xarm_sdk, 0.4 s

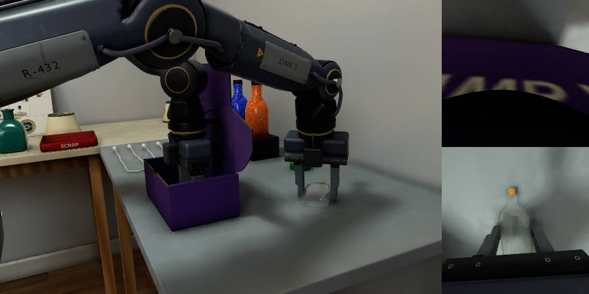R 721 -148 17, 17 12 -98, 61 -79 0, 51. L 491 -63 23, 0 0 -100, -10 -99 0, 62. Base. Camera 247 -636 266, 46 86 -22, 87 -48 -4
right.set_servo_cartesian([720.8, -148.0, 16.5, 179.8, -12.0, 37.7])
right.set_gripper_position(397)
left.set_servo_cartesian([490.8, -62.9, 23.0, -180.0, 0.2, -5.8])
left.set_gripper_position(476)
base.move(0.0, 0.0, 0.0)

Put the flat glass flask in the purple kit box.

right.set_servo_cartesian([720.6, -148.2, 30.3, 179.8, -12.0, 37.7])
right.set_gripper_position(327)
left.set_servo_cartesian([489.9, -63.4, 36.1, -180.0, 0.2, -5.8])
base.move(-0.1, -0.2, 0.0)
